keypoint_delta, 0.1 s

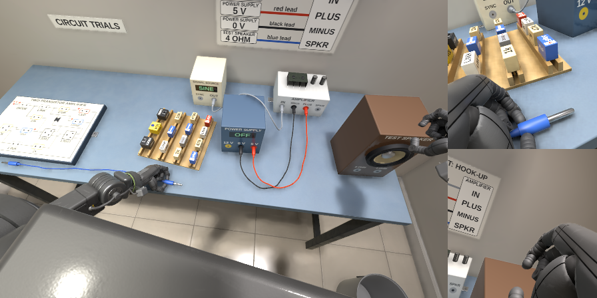R 396 359 264, -15 78 61, 43 -50 75, 13, tips 14 21 91, 14 58 91, 6 37 62, -8 34 55, -18 33 50. L -189 665 282, 47 88 -8, -16 0 -99, 4, tips 15 -26 91, 15 -50 92, 5 -36 63, -8 -34 56, -18 -33 50. Base. Head 16 58. Camera 1465, 0 85 53, 100 0 0

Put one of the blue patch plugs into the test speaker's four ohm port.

R500500500502498503498502497t500500500i499500500m500500499r500500500l500500500 L500500500501500504500500495t500496497i501505497m500500498r500500498l500500498 B500500500 E500500
